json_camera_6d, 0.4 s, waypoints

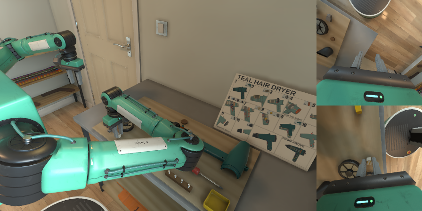R -191 134 862, -1 82 58, -63 44 -64, 19. L -421 -123 920, -2 82 57, -94 -20 26, 40. Base. Camera 651, 2 -81 -58
{"right": {"position": [-0.191, 0.134, 0.862], "rotation": [0.772, 0.375, -0.513, -0.635, 0.438, -0.636], "gripper": 0.019}, "left": {"position": [-0.421, -0.123, 0.920], "rotation": [-0.330, 0.535, -0.778, -0.944, -0.203, 0.261], "gripper": 0.040}, "base": [0.000, 0.000, 0.000]}

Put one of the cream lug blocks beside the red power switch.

{"right": {"position": [-0.191, 0.133, 0.860], "rotation": [0.772, 0.374, -0.513, -0.635, 0.437, -0.637], "gripper": 0.009}, "left": {"position": [-0.421, -0.123, 0.920], "rotation": [-0.330, 0.535, -0.778, -0.944, -0.202, 0.261], "gripper": 0.040}, "base": [0.000, 0.000, 0.000]}
